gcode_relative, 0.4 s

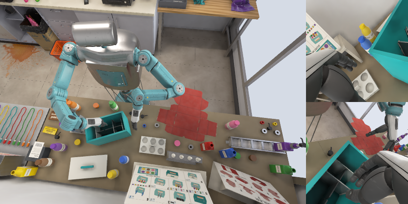R 490 -20 272, 3 -10 -99, -35 93 -10, 16, tips 15 31 125, 22 62 126, 4 62 125. L 420 220 236, 0 0 -100, -100 0 0, 96, tips 15 12 123, 21 -106 124, 4 -106 125. Base. Camera 661 376 1205, -38 -5 -93, -12 99 -1

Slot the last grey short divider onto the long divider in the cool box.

T1 G91 G1 X-1.7 Y-91.3 Z-10.3 A-4.5 B-1.9 C-5.5 S16.5
